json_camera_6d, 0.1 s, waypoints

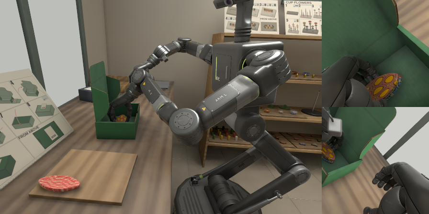R -127 -129 995, -23 94 25, -87 -8 -48, 50, tips 14 15 125, 21 79 125, 4 80 125, -12 80 122, -27 82 109. L -186 56 823, -5 94 34, 100 3 5, 41, tips 15 -17 124, 21 -72 126, 4 -73 125, -13 -71 122, -28 -68 109. Base. Camera 1167, 4 -93 -35
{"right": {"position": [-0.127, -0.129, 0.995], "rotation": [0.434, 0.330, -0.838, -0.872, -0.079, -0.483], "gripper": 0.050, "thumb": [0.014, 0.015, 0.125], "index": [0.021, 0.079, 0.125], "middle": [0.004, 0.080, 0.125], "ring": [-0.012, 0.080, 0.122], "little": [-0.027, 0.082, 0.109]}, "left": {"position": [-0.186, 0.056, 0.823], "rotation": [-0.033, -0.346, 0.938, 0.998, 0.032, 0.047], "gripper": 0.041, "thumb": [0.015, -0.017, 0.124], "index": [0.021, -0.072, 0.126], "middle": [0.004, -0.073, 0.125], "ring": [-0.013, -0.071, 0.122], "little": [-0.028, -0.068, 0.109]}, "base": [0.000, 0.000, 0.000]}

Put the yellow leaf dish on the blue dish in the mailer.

{"right": {"position": [-0.127, -0.129, 0.996], "rotation": [0.442, 0.330, -0.834, -0.868, -0.076, -0.490], "gripper": 0.049, "thumb": [0.015, 0.015, 0.125], "index": [0.021, 0.079, 0.125], "middle": [0.004, 0.080, 0.126], "ring": [-0.012, 0.080, 0.122], "little": [-0.027, 0.082, 0.109]}, "left": {"position": [-0.186, 0.062, 0.824], "rotation": [-0.033, -0.348, 0.937, 0.998, 0.035, 0.048], "gripper": 0.026, "thumb": [0.016, -0.039, 0.119], "index": [0.020, -0.060, 0.123], "middle": [0.004, -0.066, 0.124], "ring": [-0.012, -0.070, 0.122], "little": [-0.028, -0.068, 0.109]}, "base": [0.000, 0.000, 0.000]}
